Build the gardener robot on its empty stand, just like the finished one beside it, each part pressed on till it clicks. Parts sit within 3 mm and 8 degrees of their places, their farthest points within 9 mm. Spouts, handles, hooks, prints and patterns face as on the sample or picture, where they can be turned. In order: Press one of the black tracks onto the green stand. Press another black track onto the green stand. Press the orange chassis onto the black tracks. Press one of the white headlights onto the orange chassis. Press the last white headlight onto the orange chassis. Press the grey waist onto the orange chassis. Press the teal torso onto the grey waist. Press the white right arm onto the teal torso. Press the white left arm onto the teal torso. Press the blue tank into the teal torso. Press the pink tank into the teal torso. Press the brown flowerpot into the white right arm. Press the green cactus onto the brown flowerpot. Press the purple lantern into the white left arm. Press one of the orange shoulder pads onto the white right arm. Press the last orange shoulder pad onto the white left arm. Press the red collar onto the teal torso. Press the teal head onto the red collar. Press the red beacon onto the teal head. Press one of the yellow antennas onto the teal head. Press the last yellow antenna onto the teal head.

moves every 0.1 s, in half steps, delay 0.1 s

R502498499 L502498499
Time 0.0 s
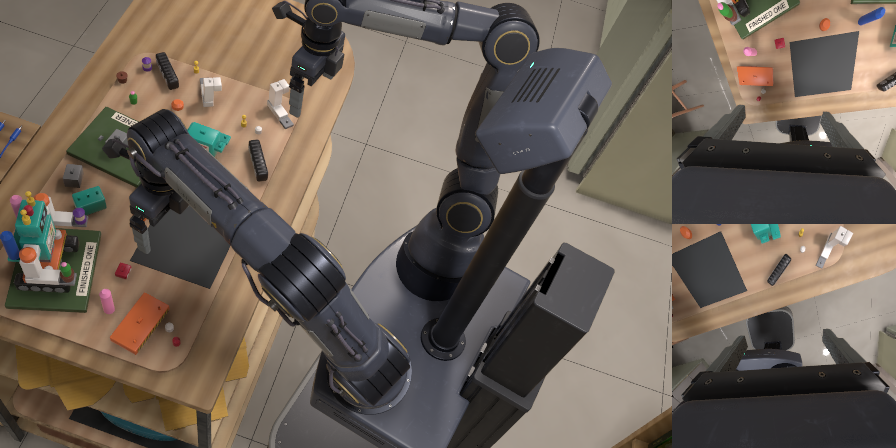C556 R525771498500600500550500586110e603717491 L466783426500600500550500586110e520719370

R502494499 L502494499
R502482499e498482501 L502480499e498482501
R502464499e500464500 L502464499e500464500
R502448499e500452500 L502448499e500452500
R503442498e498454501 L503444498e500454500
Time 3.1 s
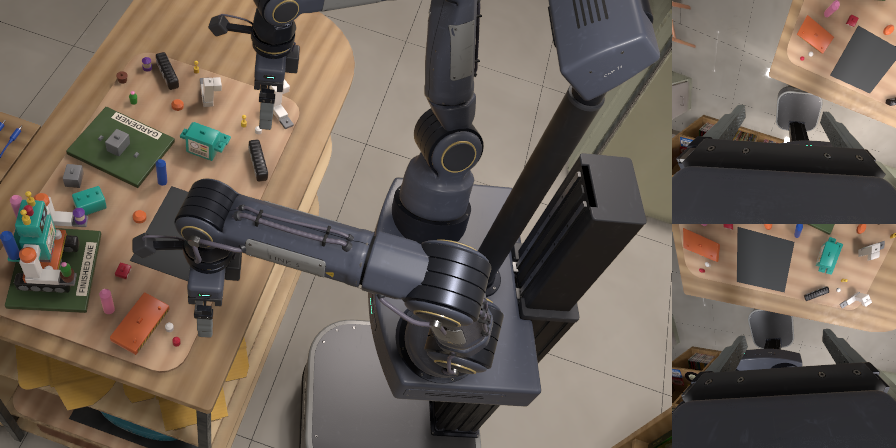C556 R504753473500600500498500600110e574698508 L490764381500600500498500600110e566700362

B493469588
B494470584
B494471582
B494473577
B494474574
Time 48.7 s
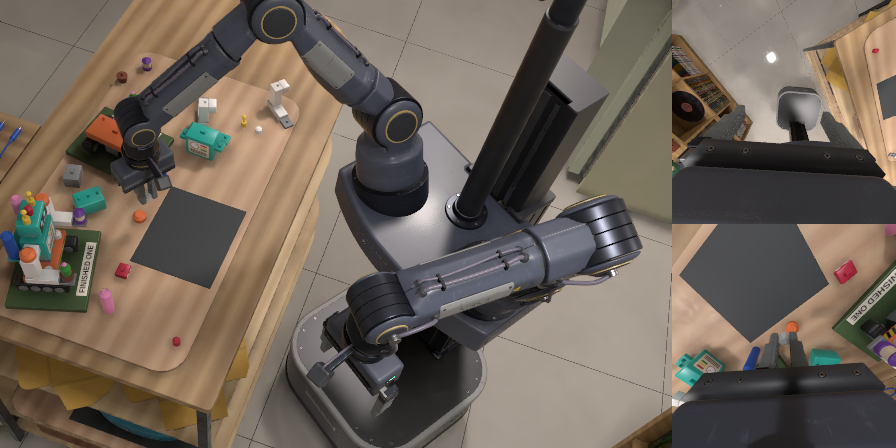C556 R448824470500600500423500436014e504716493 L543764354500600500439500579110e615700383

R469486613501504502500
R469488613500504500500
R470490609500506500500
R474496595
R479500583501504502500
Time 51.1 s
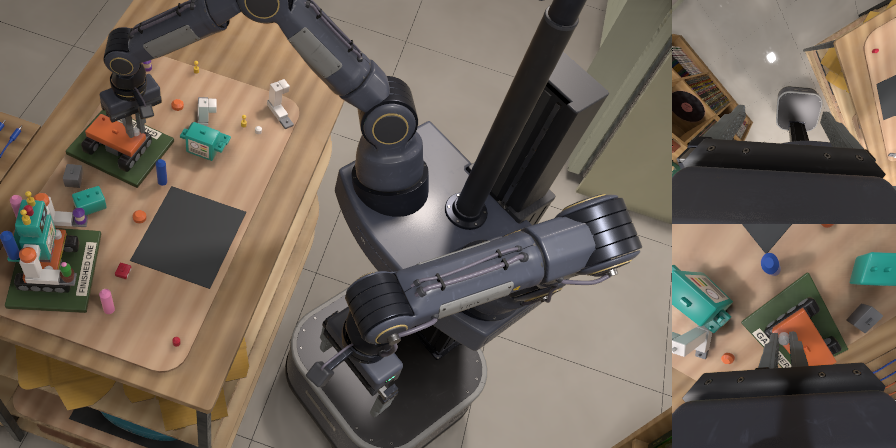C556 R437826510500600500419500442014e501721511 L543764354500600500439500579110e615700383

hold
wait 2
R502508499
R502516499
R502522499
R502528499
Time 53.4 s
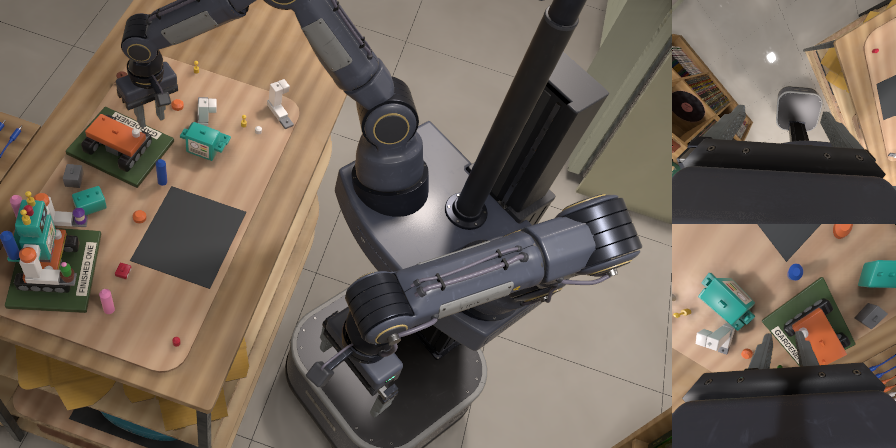C556 R447818513500600500418500443032e510712513 L543764354500600500439500579110e615700383

R602510534500504500500
R604516536500504500500
R602520536500504500500
R602524536500504500500
R600528535499504498500
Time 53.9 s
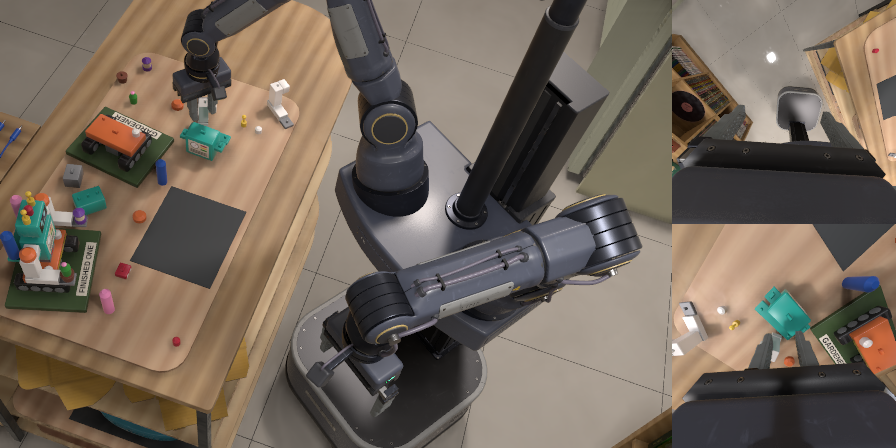C556 R476822524499600500416499446032e528703518 L543764354500600500439500579110e615700383

R595534532499504498500
R590540532500504500500
R574540526500504500500
R559540521
R538536513500502500500
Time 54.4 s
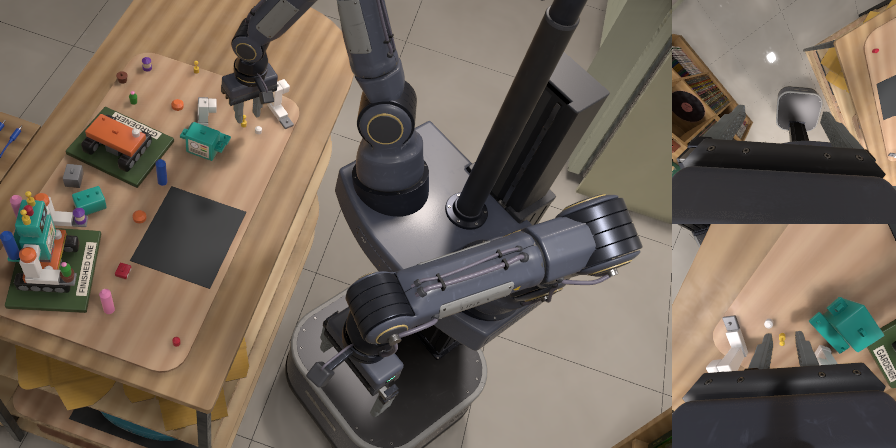C556 R496830531499600500414499449032e531702521 L543764354500600500439500579110e615700383

R521530508500502500500
R509518503
hold
hold
hold
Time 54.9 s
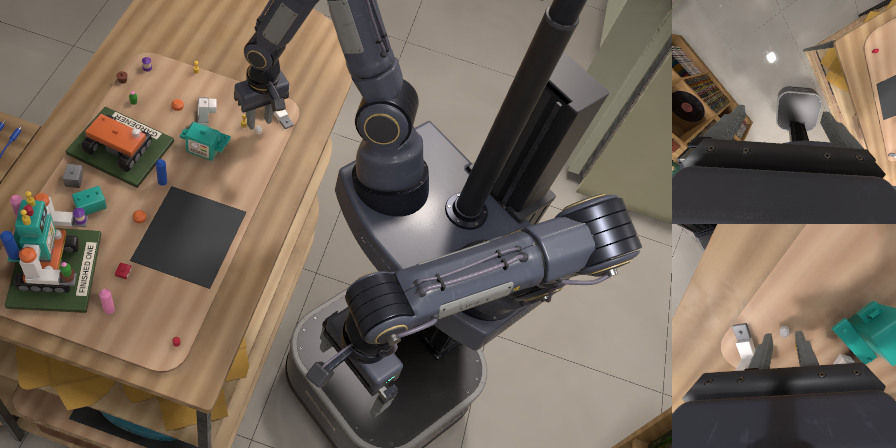C556 R501837532500600500413500450032e527705522 L543764354500600500439500579110e615700383

R502506499
R502516499
R502524499
R502524499
R502520499
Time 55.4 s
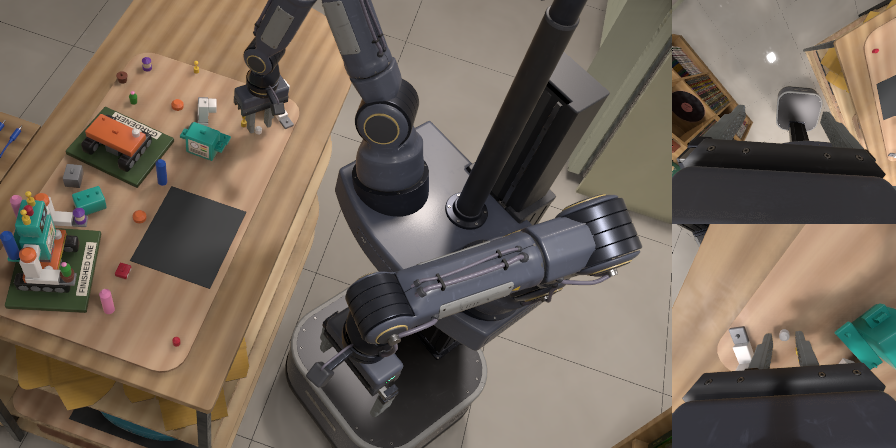C556 R501840532500600500413500450032e524707523 L543764354500600500439500579110e615700383

R502514499
hold
hold
hold
R503500501500500500468
hold
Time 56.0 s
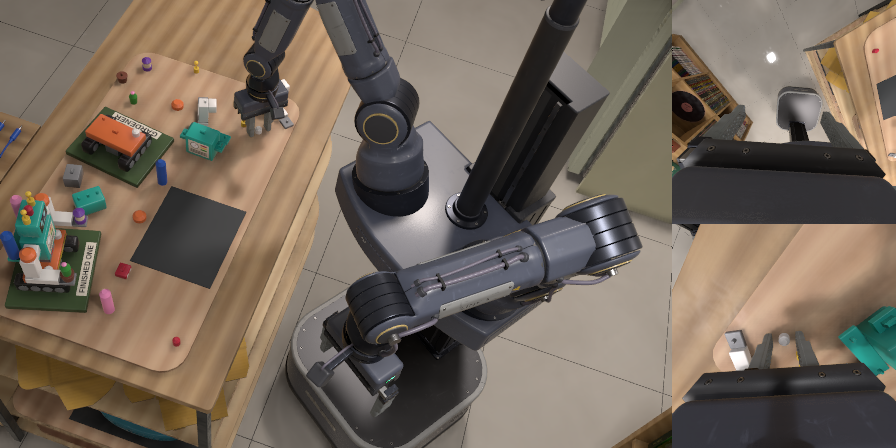C556 R501843532500600500413500450032e521709524 L543764354500600500439500579110e615700383

hold
hold
hold
hold
hold
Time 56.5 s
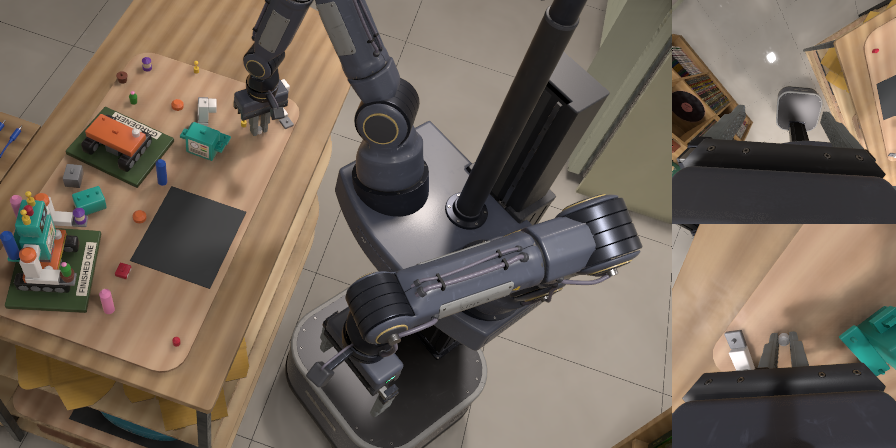C556 R501843532500600500413500450015e521709524 L543764354500600500439500579110e615700383

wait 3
R500478500500502500500
R496456499500504500500
R477434495500506500500
R455428491500508500500
R429430487500512500500
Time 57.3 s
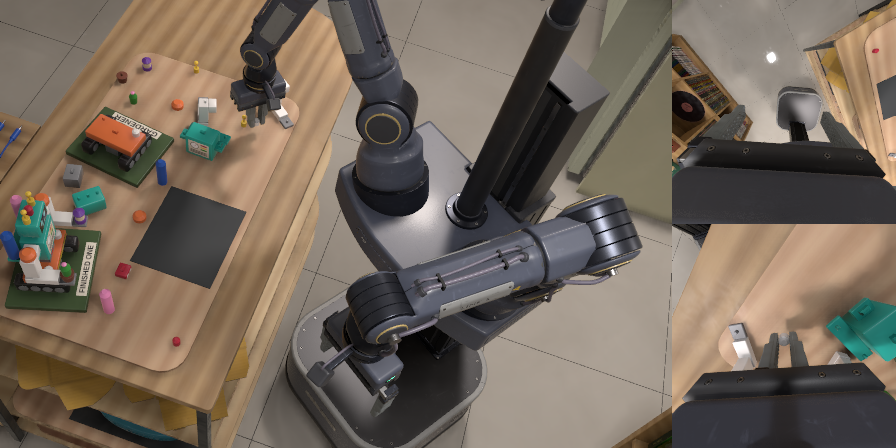C556 R498834532500600500412500453015e527705522 L543764354500600500439500579110e615700383

R413442484500514500500
R400452482500514500500
R393462482500514500500
R393472480500514500500
R393480480501514502500
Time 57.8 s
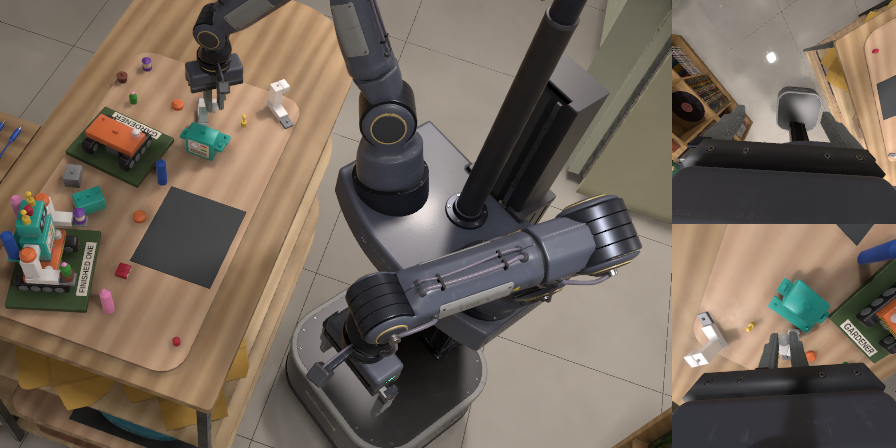C556 R471820527501600500406501465015e524705518 L543764354500600500439500579110e615700383

R393486480501514502500
R391488481501514502500
R390492479500514500500e430548472
R390496479500514500500
R395502480501514502500
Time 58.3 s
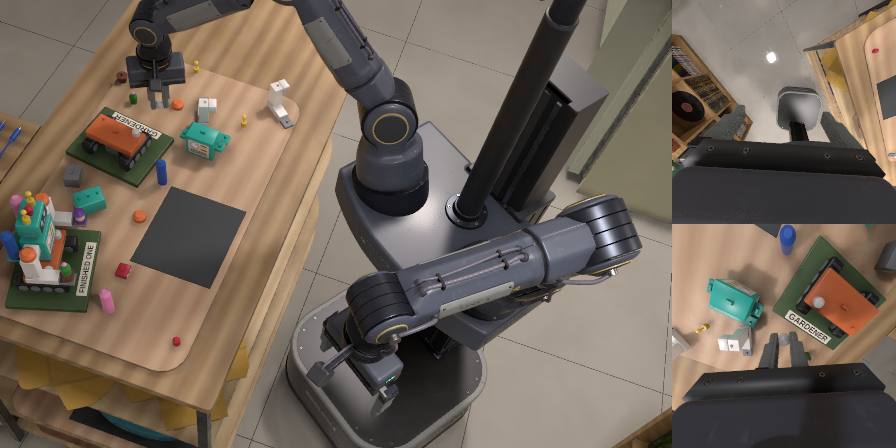C556 R442818522501600500403501477015e506716512 L543764354500600500439500579110e615700383

R396506483499514503500
R409512485499514503500
R427516488501514502500
R448516490501510502500
R468518493501508502500
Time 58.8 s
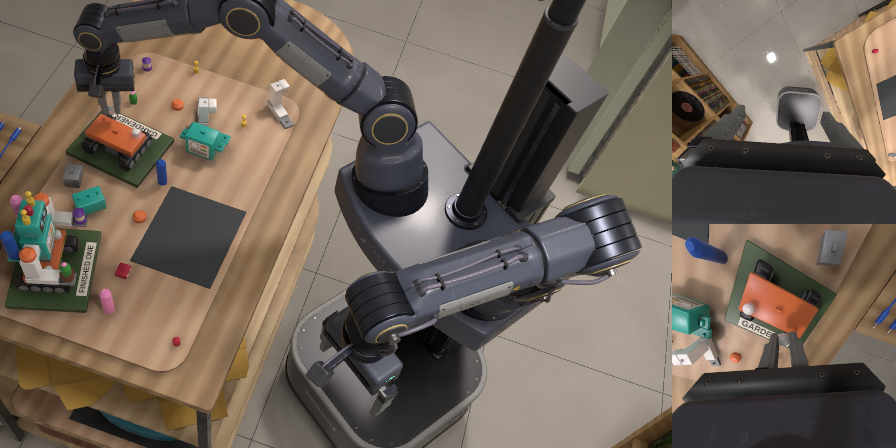C556 R421822518501600500401501489015e492732508 L543764354500600500439500579110e616700383

R486512496
hold
R503496501
R503496501
hold
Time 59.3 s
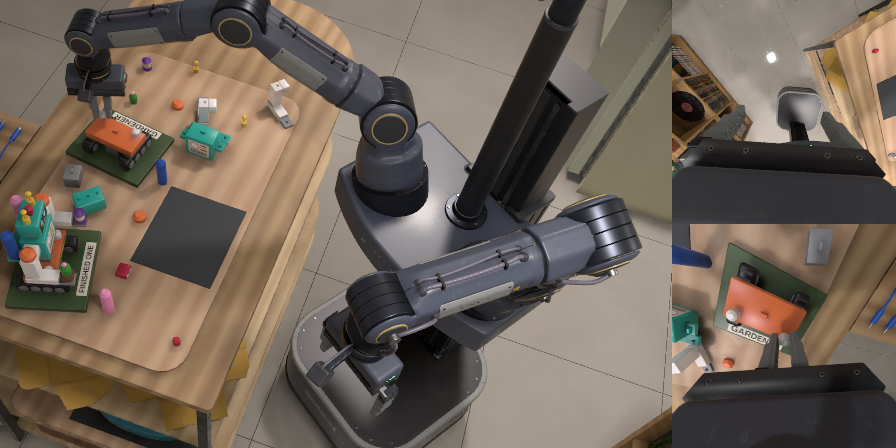C556 R419823518500600500400500490015e491735508 L543764354500600500439500579110e616700383

R503502501
R503508501
R503510501
R502510499
R502510499
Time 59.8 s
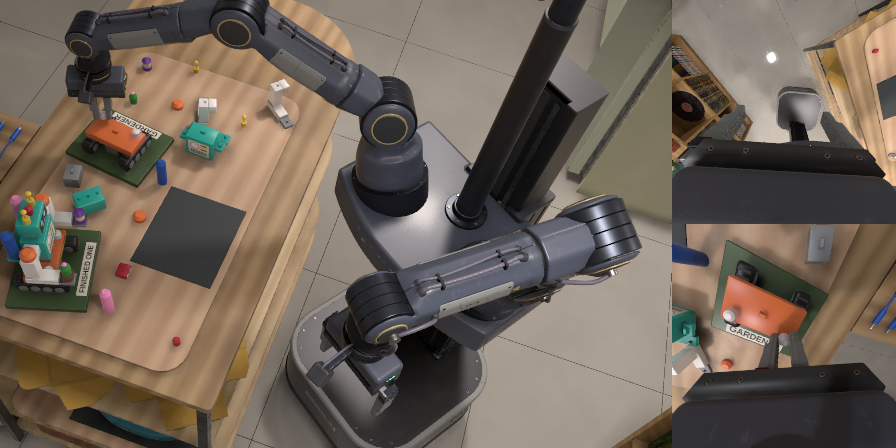C556 R418825518500600500400500490015e490736508 L543764354500600500439500579110e615700383

R504508499
R503504501
hold
hold
R502508499
R502516499
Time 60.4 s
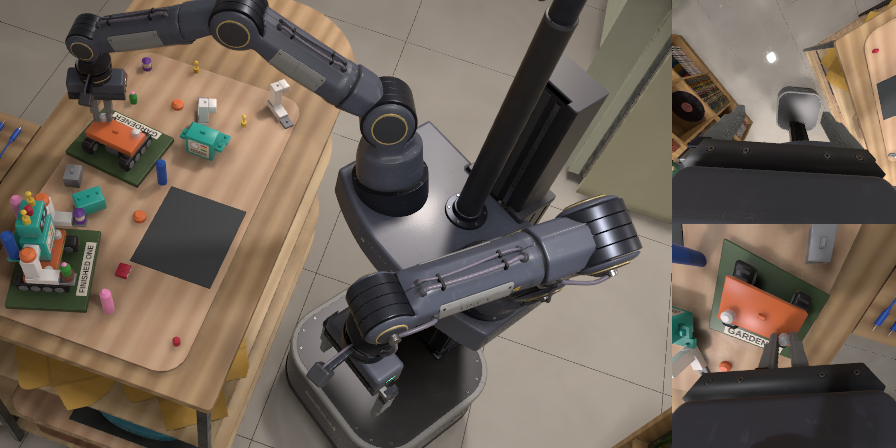C556 R418827518500600500400500490015e490736508 L543764354500600500439500579110e615700383

R502526499
R502530499
R503532501
hold
hold
R503516501
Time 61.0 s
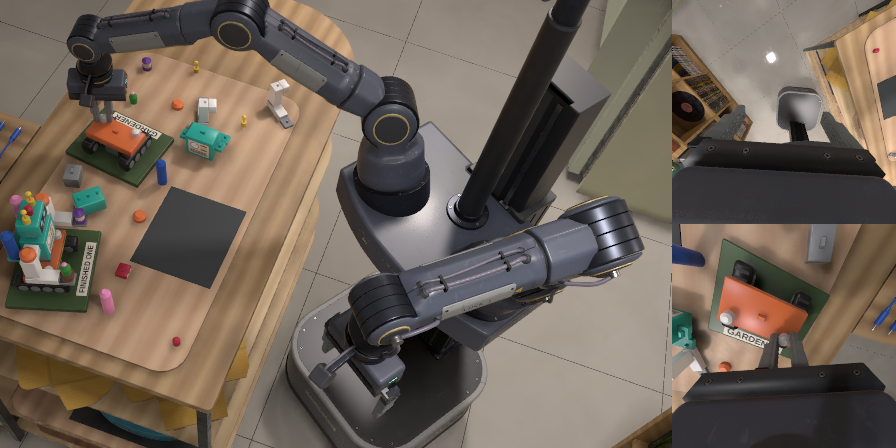C556 R419827518499600500400499491015e489737508 L543764354500600500439500579110e615700383

R503502501499500498511
R503498501
hold
hold
R504492499500500500522
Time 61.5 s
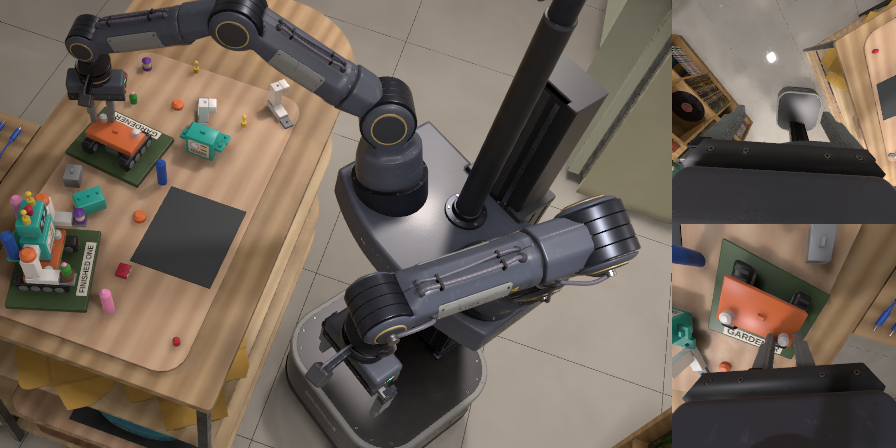C556 R418827518500600500400500491026e490737508 L542764354500600500439500579110e615700383

R500476494
R495462485
R483466455500502500500
R473484423500506500500
R463504400500508500500
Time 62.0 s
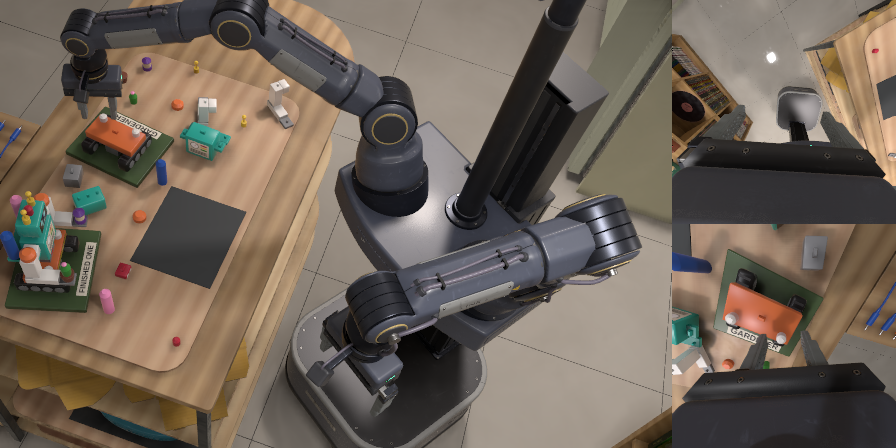C556 R416821512501600500400501492048e489737504 L543764354500600500439500579110e615700383

R463518399501510502500
R468528414501510502500
R475534428500510500500
R484534457498510501500
R494532477
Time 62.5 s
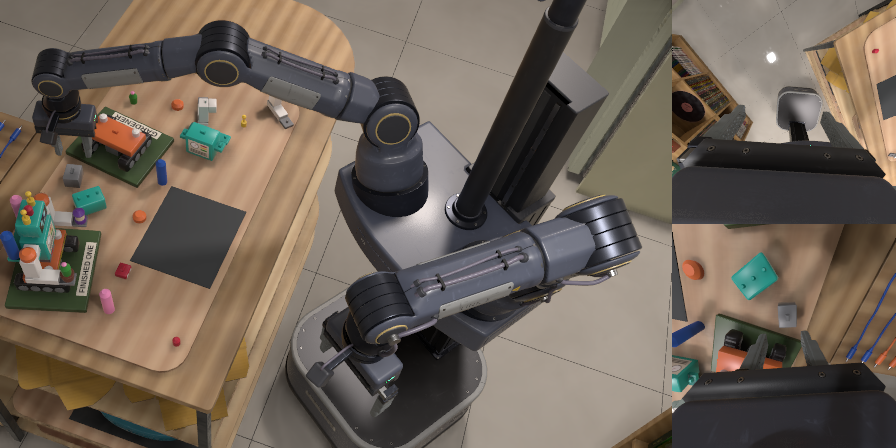C556 R408827491500600500400500500048e484748494 L543764354500600500439500579110e616700383

R499518492501504502500
hold
R503498501
hold
R503498501
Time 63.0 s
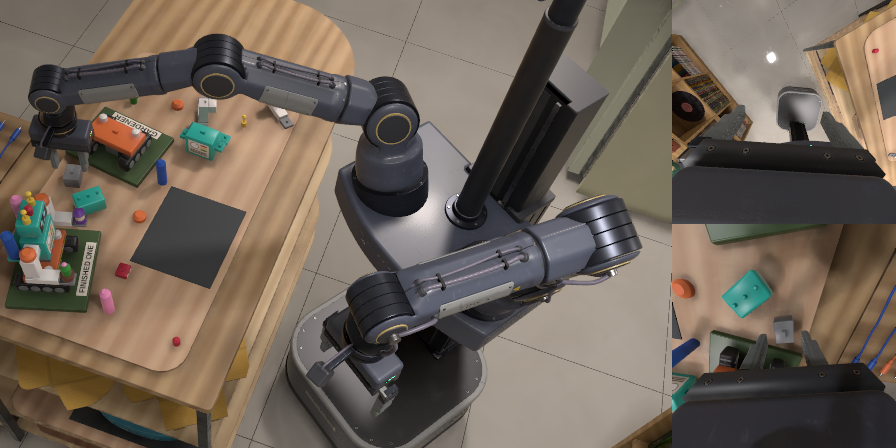C556 R406831488500600500400500503048e482752492 L543764354500600500439500579110e616700383

hold
R503502501
R503510501
R503518501
R502526499
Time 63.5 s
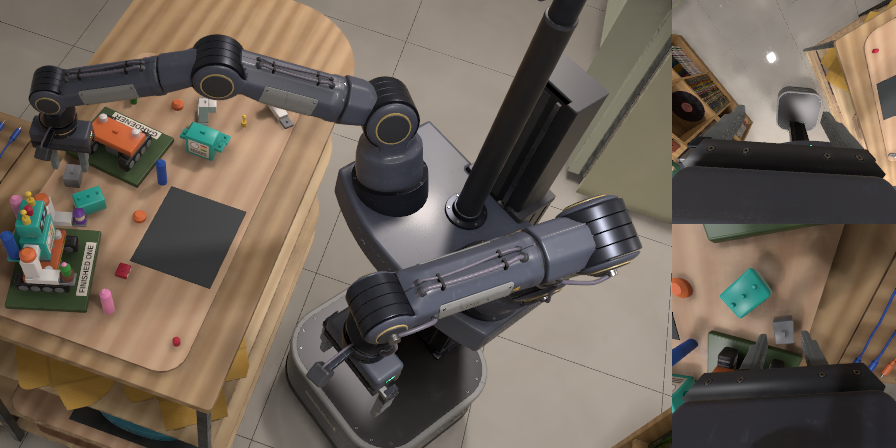C556 R406833488500600500400500503048e482753493 L543764354500600500439500579110e616700383

R502528499
R504530499
R504524499
R504518501
R503508501
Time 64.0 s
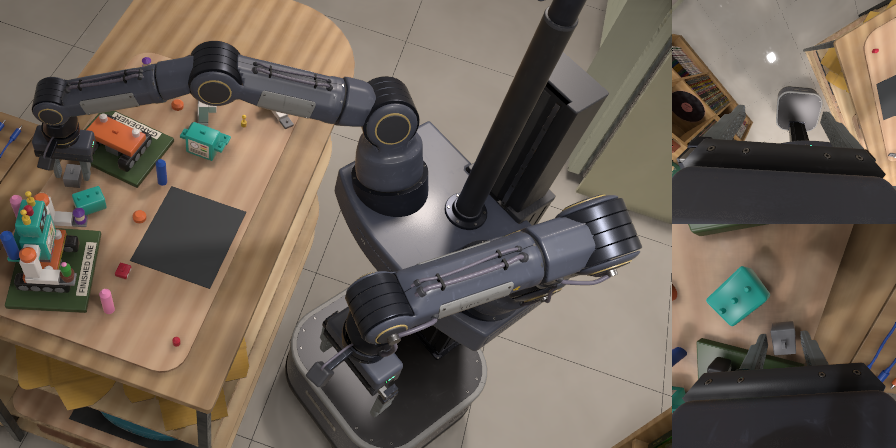C556 R406840488500600500400500503048e481757492 L543764354500600500439500579110e616700383

R503502501
hold
R502498499498500501460
R502498499500500500460
R502496499500500500460
hold
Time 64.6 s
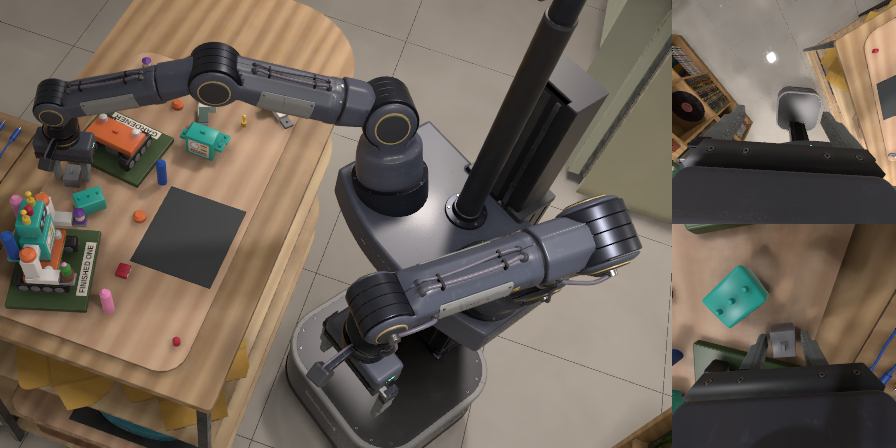C556 R406841488500600500400500503048e481758493 L543764354500600500439500579110e616700383

R504496501
R504498501
hold
R502498499500500500465
hold
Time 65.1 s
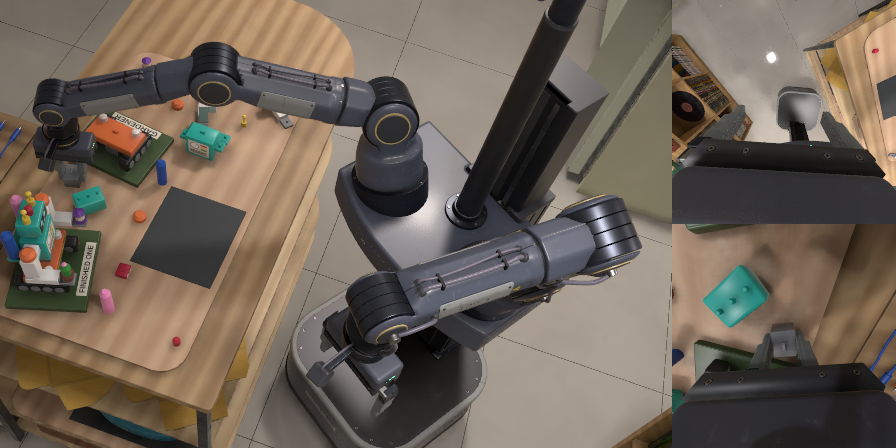C556 R406841488500600500400500503031e481758493 L543764354500600500439500579110e616700383

hold
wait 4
R504482501500504500500
R505464503500512500500
R508450506500528500500
R512452511500546500500
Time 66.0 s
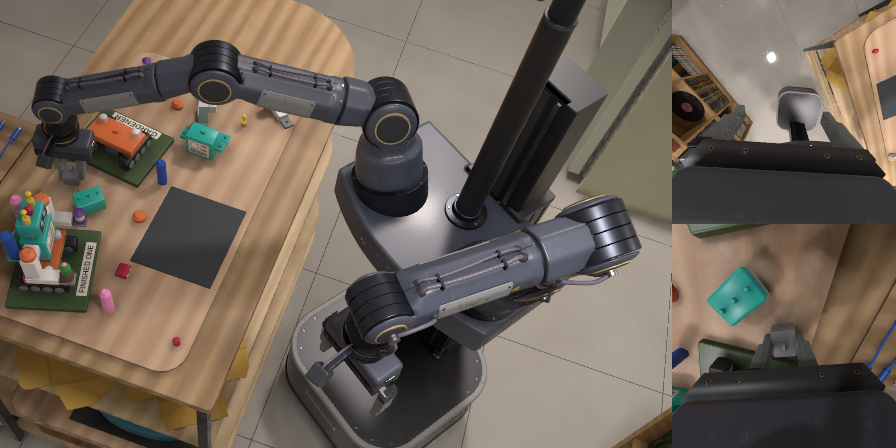C556 R407837489500600500400500509031e482754493 L543764354500600500439500579110e616700383

R518454515500560500500
R521456520500570500500e517454494
R525458524500576500500
R525462525500576500500
R528468529500576500500
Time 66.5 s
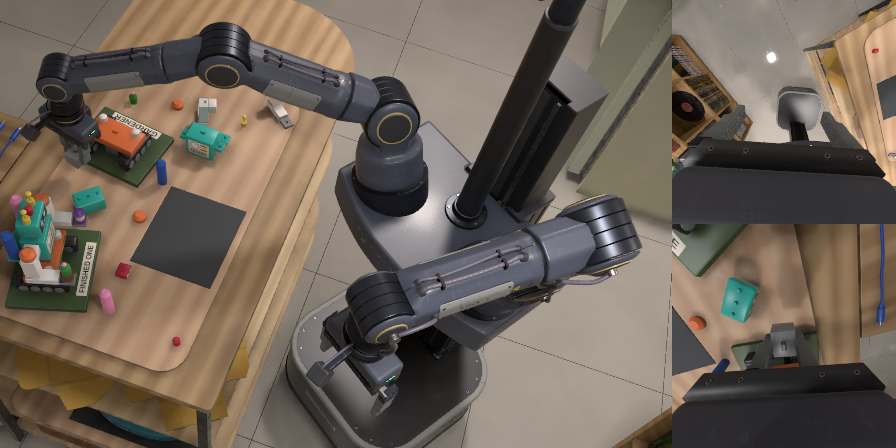C556 R410827493500600500418500557031e485744492 L543764354500600500439500579110e616700383

R529470531500576500500
R531472532502576499500
R532474534502578499500
R534480533500576500500
R535484537500576500500
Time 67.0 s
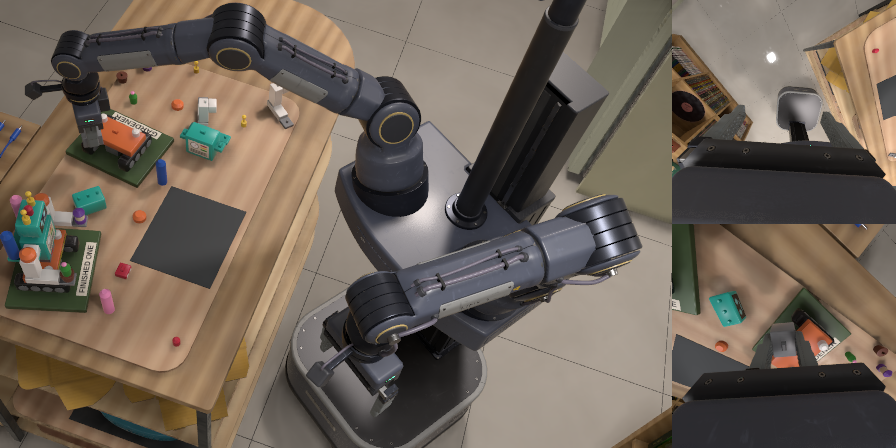C556 R417820500500600500472500596031e491733493 L543764354500600500439500579110e616700383

R535492537500572500500
R533500536500568500500
R525512525500556500500
R518518515500540500500
R509512508500522500500
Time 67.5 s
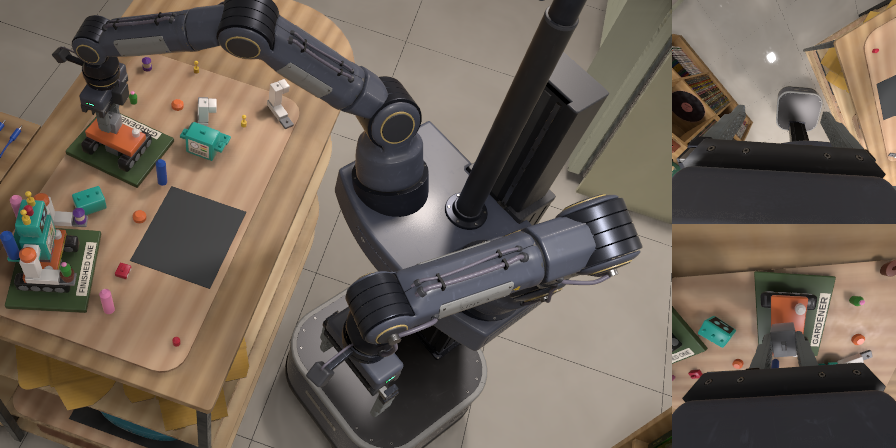C556 R425819509500600500532500595031e494727494 L543764354500600500439500579110e615700383

R505504503
hold
hold
R502502499
R504508499501500502500
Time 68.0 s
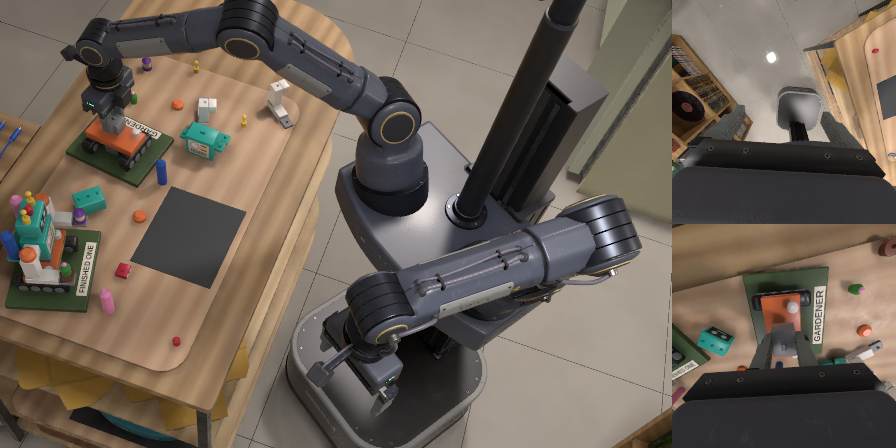C556 R426821510500600500541500591031e494728494 L543764354500600500439500579110e615700383

R504512499
R504510499
R502510499
R502510499
R502518499
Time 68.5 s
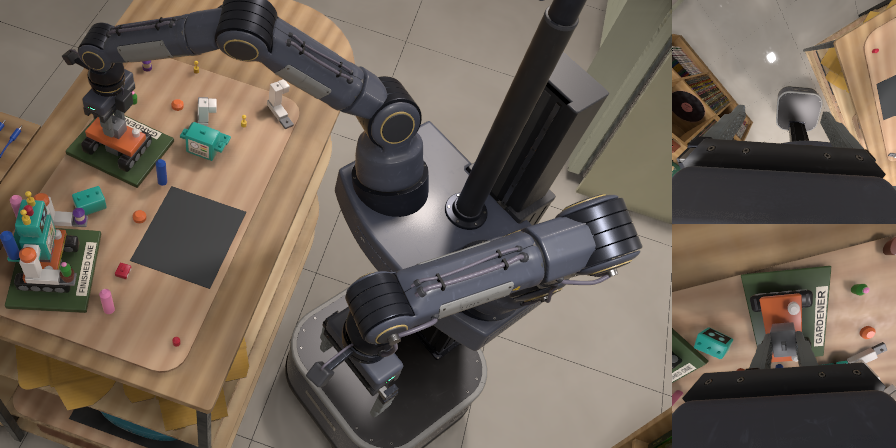C556 R426824510499600500541500591031e494729493 L543764354500600500439500579110e615700383

R503526501
R503540501
R503548501
R503552501
R499502503
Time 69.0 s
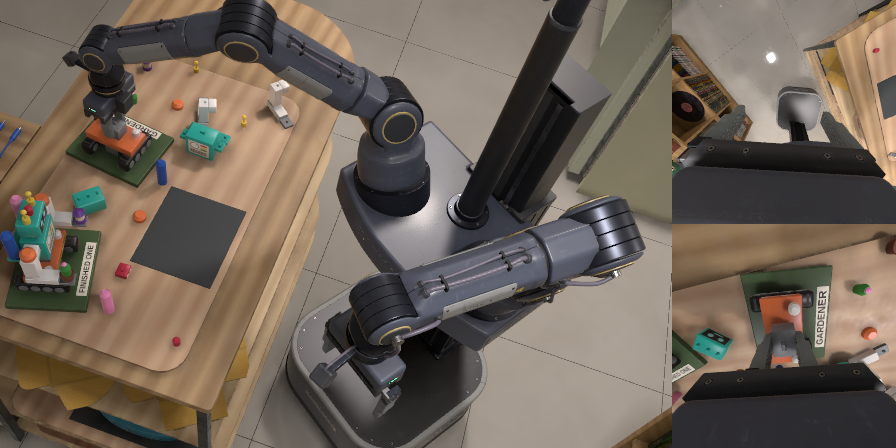C556 R426825510499600500541500591031e493730494 L544764354500600500439500579110e615700383

hold
hold
R499502503
hold
R499500503499500498500
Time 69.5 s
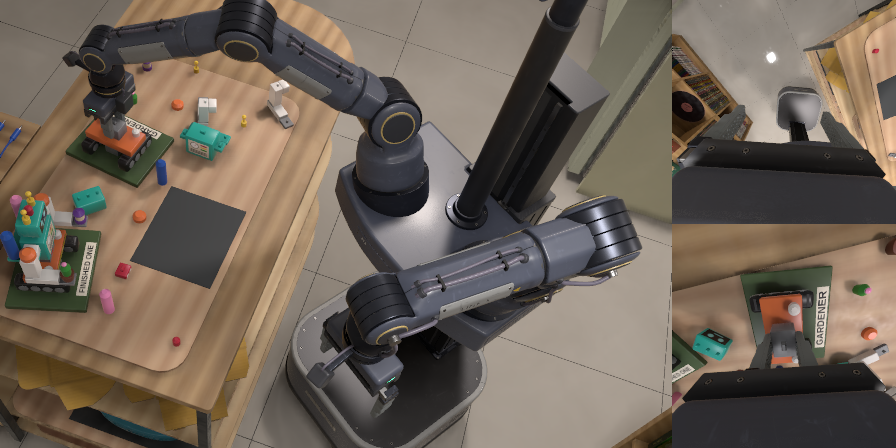C556 R426825510499600500541500591031e493729494 L543764354500600500439500579110e615700383

R499498503
R499496503499500496500
hold
hold
hold
R501500502
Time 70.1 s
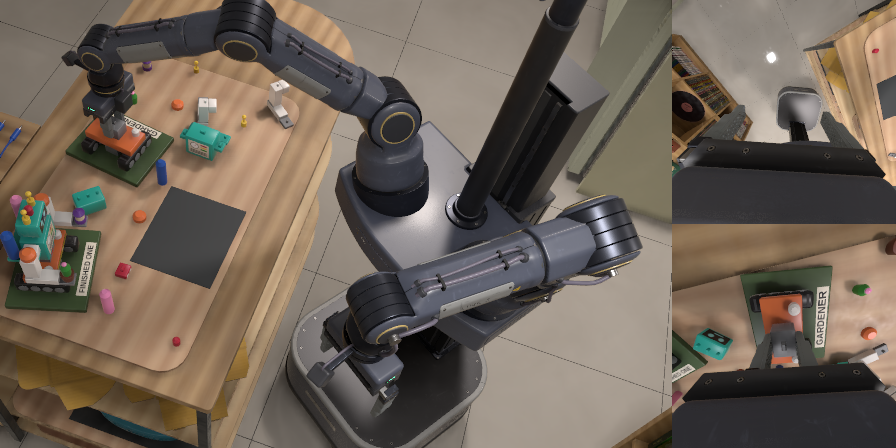C556 R426825510500600500541500591031e493729494 L543764354500600500439500579110e615700383

R501502502499500498511
R501504502
hold
hold
hold
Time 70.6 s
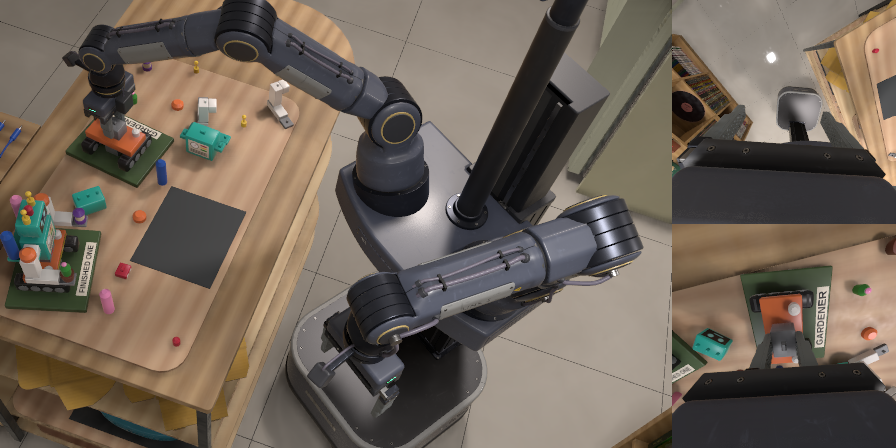C556 R426825510499600500541500591038e493729494 L543764354500600500439500579110e615700383

hold
R504492501
R504478499
R506460500500500500518
R522450503
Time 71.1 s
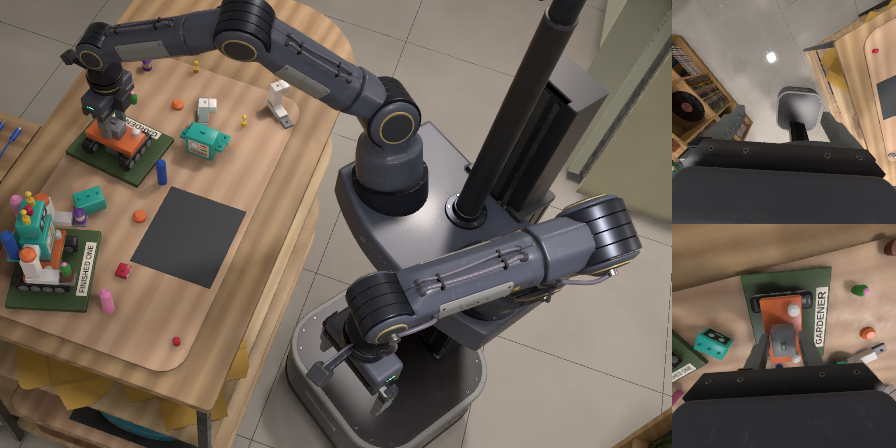C556 R426823510501600500541500591049e493729494 L543764354500600500439500579110e615700383

R546452506
R575468509500498500500
R596488511500496500500
R607504513500494500500
R607510512500494500500
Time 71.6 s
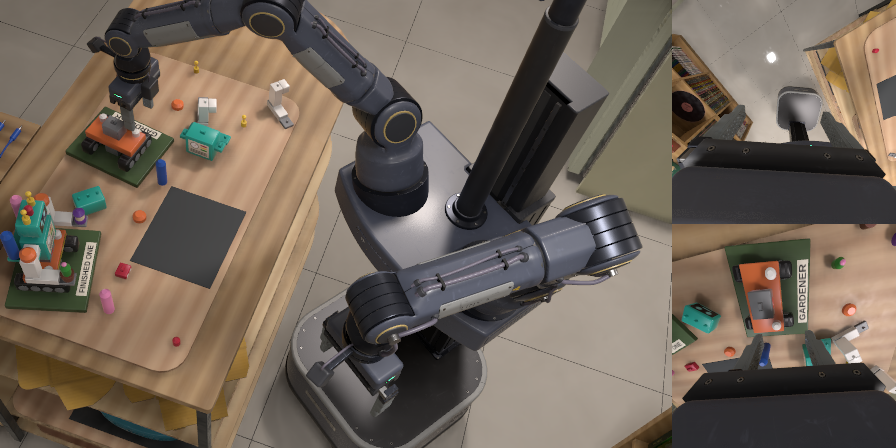C556 R445816512500600499539500592060e507713497 L543764354500600500439500579110e615700383

R603516513500494500500
R599520512499494498500
R586522512499494498500
R568522509502494499500
R549524507502494499500
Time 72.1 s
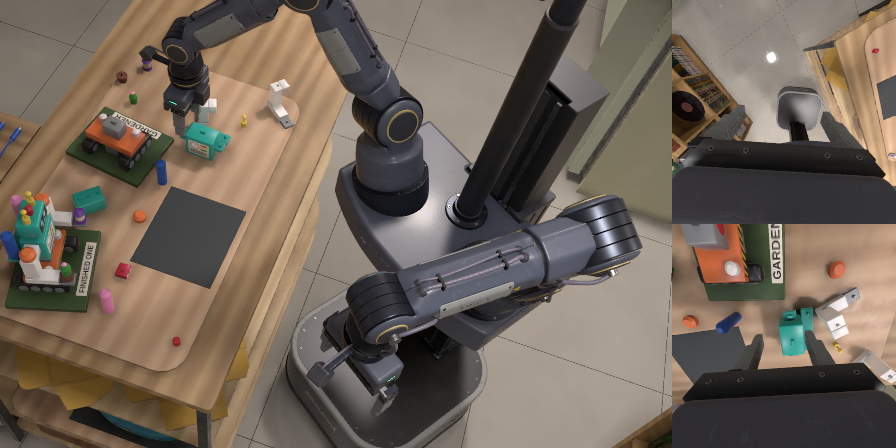C556 R466821515500600499535501594060e517706502 L543764354500600500439500579110e615700383

R531522505
R515514501
R506504500
hold
hold
R502506499
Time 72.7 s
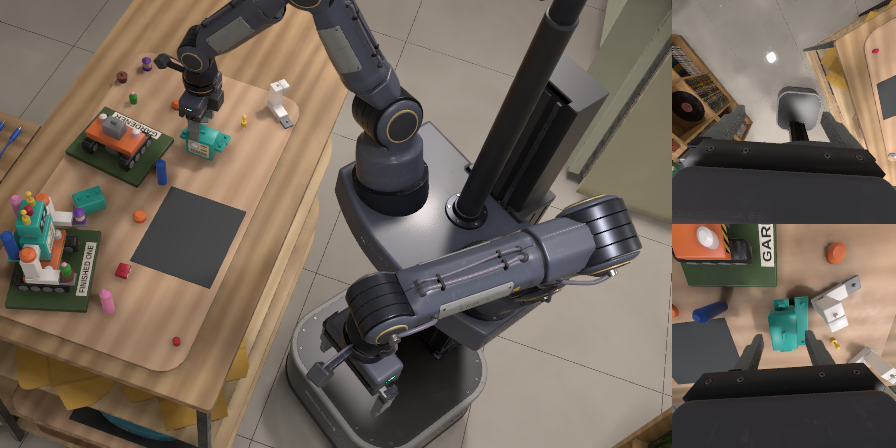C556 R471825516501600500533500595060e518705503 L543764354500600500439500579110e615700383

R504516499499500503500
R504528501
R503534501
R502538499
R503538501
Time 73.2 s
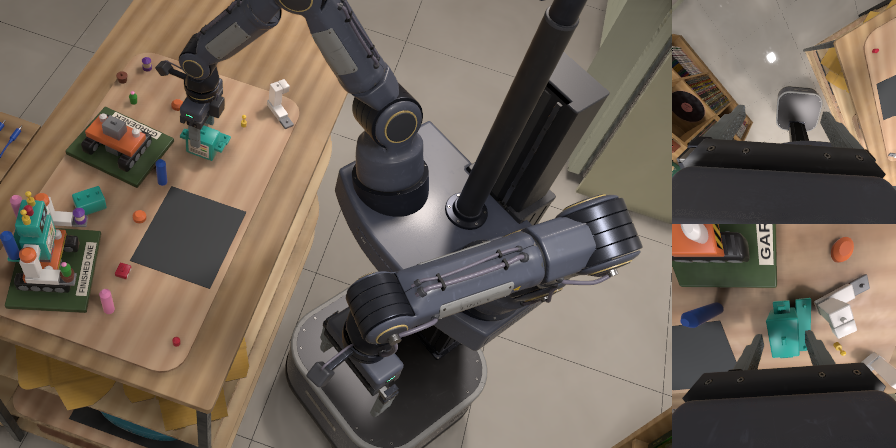C556 R471831516500600500533500595060e515707503 L543764354500600500439500579110e615700383

R503528501
R503514501
R504504499
hold
hold
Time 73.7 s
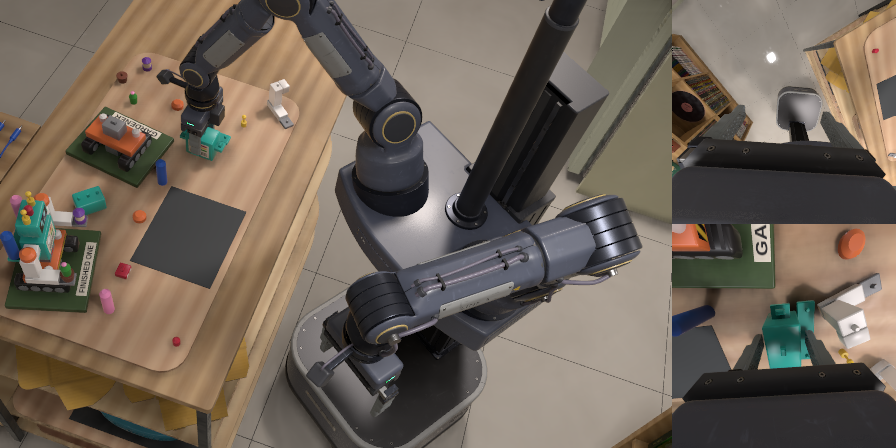C556 R471836516500600500533501595060e510711502 L543764354500600500439500579110e615700383

R502498499500500500460
R502500499500500500460
R501500502500500500460
R501498502
R503498501500500500460
R502498499500500500460
R502498499500500500490
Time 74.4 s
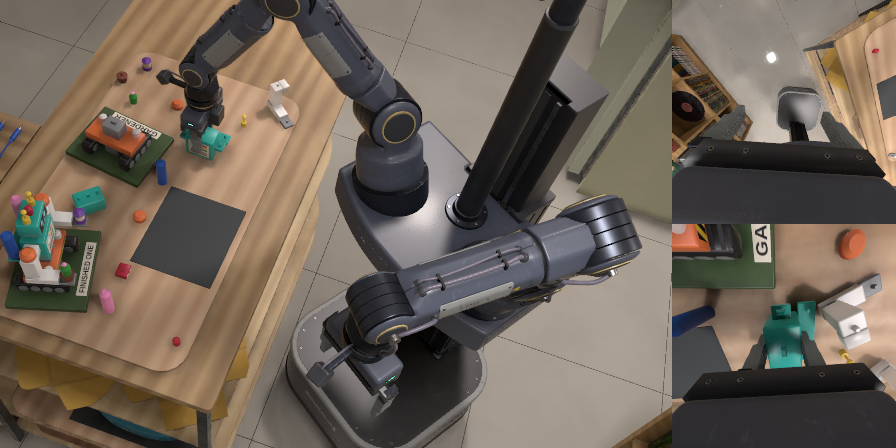C556 R471836516500600500533500595043e510711502 L543764354500600500439500579110e615700383

R502498499500500500490
R502498499500498500490
hold
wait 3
R503480501500496500500
R500462500500486500500
